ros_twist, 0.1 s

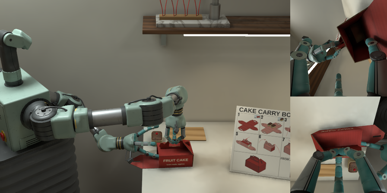R 603 -295 116, 0 0 -100, -33 95 0, 2, tips 0 -7 146, 8 3 144, -10 6 146. L 544 -229 99, 68 -72 12, 8 -9 -99, 142, tips 0 83 147, 71 -41 147, -71 -41 146. Base. Camera -366 -1282 1102, 55 68 -48, 78 -63 0

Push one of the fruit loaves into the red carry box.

right_twist: {linear: {x: 0.000, y: -0.001, z: 0.018}, angular: {x: 0.00, y: 0.00, z: 0.00}}
right_gripper: {position: 0.000}
right_thumb: {thumb_x: 0.000, thumb_y: 0.000, thumb_z: 0.000}
right_index: {index_x: 0.000, index_y: 0.000, index_z: 0.000}
right_middle: {middle_x: 0.000, middle_y: 0.000, middle_z: 0.000}
left_twist: {linear: {x: 0.000, y: 0.000, z: 0.000}, angular: {x: 0.00, y: 0.00, z: 0.00}}
left_gripper: {position: 0.142}
left_thumb: {thumb_x: 0.000, thumb_y: 0.000, thumb_z: 0.000}
left_index: {index_x: 0.000, index_y: 0.000, index_z: 0.000}
left_middle: {middle_x: 0.000, middle_y: 0.000, middle_z: 0.000}
cmd_vel: {linear: {x: 0.000, y: 0.000}, angular: {z: 0.00}}
